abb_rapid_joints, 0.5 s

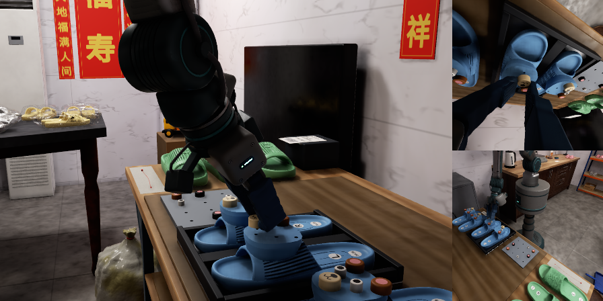R joints -25 38 132 -35 -28 30, 468 280 118, 36 47 -81, -57 80 21, 20. Torso joints 264. Camera 489 -287 322, -11 97 -22, 99 11 0
MoveAbsJ [-25.2,38.5,132.1,-35.0,-27.9,29.7], vmax, fine, tool0;
g_MoveTo 20.3;
Set_torso [263.6];

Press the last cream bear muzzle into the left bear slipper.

MoveAbsJ [-25.2,40.2,131.8,-33.9,-29.1,28.2], vmax, fine, tool0;
g_MoveTo 16.0;
